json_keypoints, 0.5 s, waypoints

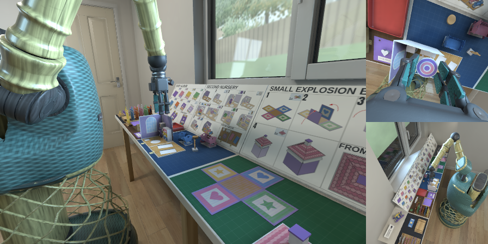R 471 35 163, 1 0 -100, 29 -96 0, 48. Camera 410 -790 304, 19 95 -24, 98 -20 -5
{"arm": {"points": [470.0, 34.8, 283.2, 461.1, 67.6, 163.2, 481.0, 3.0, 163.1]}}

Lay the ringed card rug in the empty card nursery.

{"arm": {"points": [426.7, 35.0, 191.2, 417.5, 67.1, 71.5, 435.7, 5.8, 70.8]}}
